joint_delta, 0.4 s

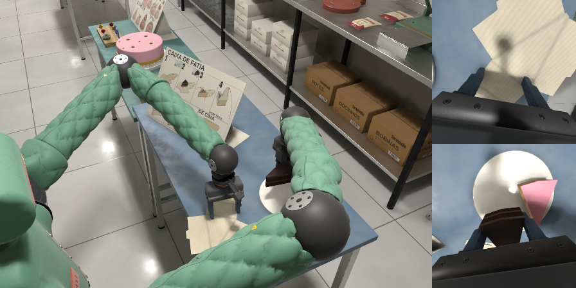R joints 119 14 -122 84 -58 71 55, 847 39 95, 0 0 -100, 4 -100 0, 65. L joints 105 39 -105 121 100 -74 -24, 625 55 15, -2 -11 -99, -97 24 0, 76. Torso joints 495. Camera 218 -611 960, 37 66 -65, 87 -49 0

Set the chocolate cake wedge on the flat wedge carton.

R517553514601473493419495 L511492491508491517630501 T498
